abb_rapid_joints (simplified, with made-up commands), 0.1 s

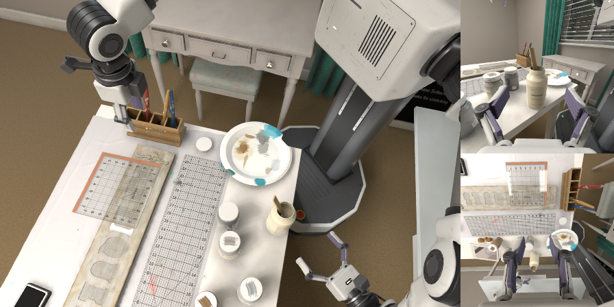R joints 128 -17 56 10 -71 55, 678 -81 392, 0 -1 -100, -70 -71 0, 46. L joints 87 39 81 56 -95 4, 428 319 134, 9 -100 0, -100 -9 0, 96. Torso joints 737. Camera 717 348 961, -26 -38 -89, -86 52 3
T_ROB_R: MoveAbsJ [127.7,-16.8,55.6,10.5,-71.0,54.7], v10, fine, tool0;
T_ROB_R: g_MoveTo 46.0;
T_ROB_L: MoveAbsJ [87.3,39.2,81.5,56.4,-94.9,4.3], v10, fine, tool0;
T_ROB_L: g_MoveTo 96.0;
Set_torso [737.4];

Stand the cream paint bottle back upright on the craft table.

Stop;
